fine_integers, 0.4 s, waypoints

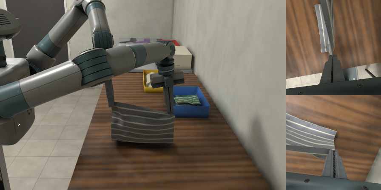R 733 14 197, 15 0 -99, 98 15 15, 2. L 489 10 225, 11 0 -99, -2 -100 0, 2. Base. Camera 613 -1010 676, 0 93 -37, 100 1 2
73302,1395,19743,19693,22931,1492,233,48887,1021,22543,-31348,299,-1688,187,0,0,0

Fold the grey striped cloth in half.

73195,-2462,16611,19746,23032,1295,0,48889,-2829,19433,-31374,299,-1732,149,-1,-3,-1
